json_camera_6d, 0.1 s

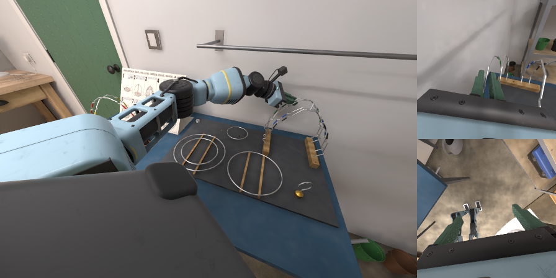R 411 291 -49, -1 77 64, 58 53 -62, 110. L 367 -165 601, 94 25 25, -9 85 -51, 13. Base. Head 54 40. Camera 466, 0 -77 -64
{"right": {"position": [0.411, 0.291, -0.049], "rotation": [0.816, -0.366, 0.447, 0.578, 0.527, -0.623], "gripper": 0.110}, "left": {"position": [0.367, -0.165, 0.601], "rotation": [0.340, -0.458, -0.822, -0.087, 0.855, -0.512], "gripper": 0.013}, "base": [0.000, 0.000, 0.000], "head": [0.944, 0.699]}

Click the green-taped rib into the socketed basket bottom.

{"right": {"position": [0.412, 0.291, -0.049], "rotation": [0.816, -0.366, 0.447, 0.578, 0.527, -0.623], "gripper": 0.110}, "left": {"position": [0.367, -0.165, 0.601], "rotation": [0.340, -0.457, -0.822, -0.086, 0.855, -0.512], "gripper": 0.000}, "base": [0.000, 0.000, 0.000], "head": [0.941, 0.699]}
